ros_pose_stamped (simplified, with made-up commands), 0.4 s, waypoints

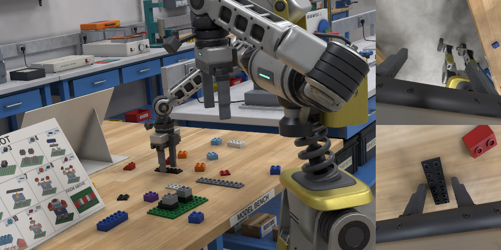R 288 -551 19, 0 0 -100, -72 -70 0, 48. L 311 290 380, 0 0 -100, 0 -100 0, 110. Base. Camera 594 1448 628, -18 -96 -23, -97 21 -8
right_pose: {position: {x: 0.2882, y: -0.5513, z: 0.0190}, orientation: {x: 0.921, y: -0.389, z: 0.000, w: 0.001}}
right_gripper: {position: 0.0484}
left_pose: {position: {x: 0.3106, y: 0.2899, z: 0.3800}, orientation: {x: 1.000, y: 0.001, z: 0.000, w: 0.000}}
left_gripper: {position: 0.1100}
base: {forward: 0.0000, left: 0.0000, turn_left: 0.000}

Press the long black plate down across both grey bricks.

right_pose: {position: {x: 0.2883, y: -0.5512, z: 0.0135}, orientation: {x: 0.923, y: -0.385, z: 0.000, w: 0.001}}
right_gripper: {position: 0.0464}
left_pose: {position: {x: 0.3106, y: 0.2901, z: 0.3800}, orientation: {x: 1.000, y: 0.001, z: 0.000, w: 0.000}}
